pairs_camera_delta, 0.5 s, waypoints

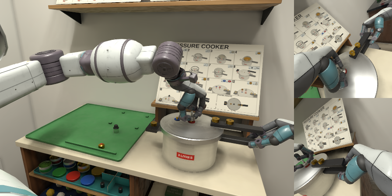R 359 144 670, -78 44 44, 33 -30 89, 11, tips 23 36 153, 23 80 154, 9 55 78. L 160 78 723, -2 95 32, -76 19 -62, 9, tips 24 -37 133, 26 -77 135, 9 -56 79. Base. Camera 455, 1 -95 -32

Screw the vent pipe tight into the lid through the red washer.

R: position x=+0 y=+0 z=-1 grip=-11 thumb thumb_x=+3 thumb_y=+29 thumb_z=-10 index index_x=+5 index_y=-29 index_z=-12 middle middle_x=+0 middle_y=+0 middle_z=+0 | L: position x=+3 y=+1 z=-2 grip=-9 thumb thumb_x=+1 thumb_y=-12 thumb_z=-5 index index_x=+2 index_y=+13 index_z=-6 middle middle_x=+0 middle_y=+0 middle_z=+0 | base forward=+0 left=+0 turn_left=+0.0
